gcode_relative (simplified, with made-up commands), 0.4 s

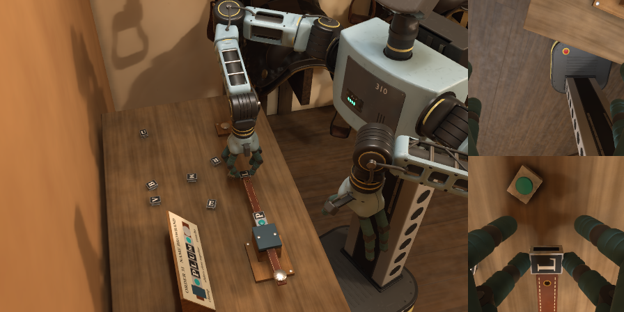R 387 -170 69, 0 0 -100, -94 34 0, 44, tips 19 -30 131, 19 30 131, -19 21 134, -19 -21 134. L 400 261 269, 0 0 -100, 0 -100 0, 112, tips 19 66 131, 19 -66 131, -19 -66 131, -19 66 131. Base. Camera 924 654 1071, -38 -61 -70, -84 54 -1

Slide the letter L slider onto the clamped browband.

T1 G91 G1 X23.3 Y62.7 Z0.0 A0.0 B0.0 C0.0 S43.4
